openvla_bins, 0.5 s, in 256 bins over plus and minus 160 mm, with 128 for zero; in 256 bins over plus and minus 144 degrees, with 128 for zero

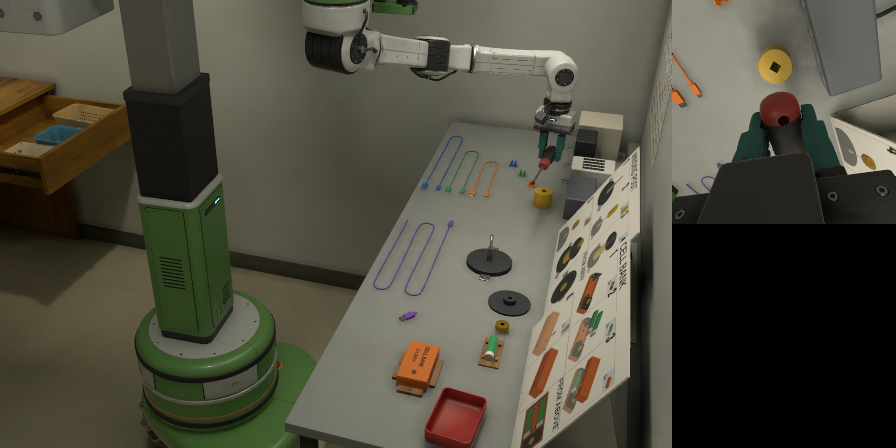R 567 -184 1985, 1 86 50, 87 24 -43, 33. Base. Camera 1008, -1 -87 -50

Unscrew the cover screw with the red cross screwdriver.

97 151 93 128 132 133 0 128 128 128
